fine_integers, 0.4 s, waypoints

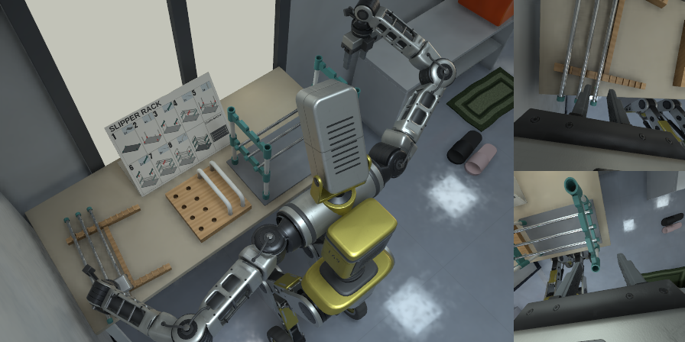R 378 -393 410, 0 0 -100, 0 -100 0, 64. L 300 601 113, 32 -18 -93, -12 -98 15, 30. Base. Camera -345 567 1573, 42 -32 -85, -61 -79 0
37828,-39327,40955,-31387,-53,33,6359,29957,60060,11262,29237,-1443,5009,2974,0,0,0

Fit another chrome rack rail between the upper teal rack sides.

37859,-39312,40930,-31398,-58,51,6359,44038,57189,5720,29244,-1434,5008,2974,-3,1,0
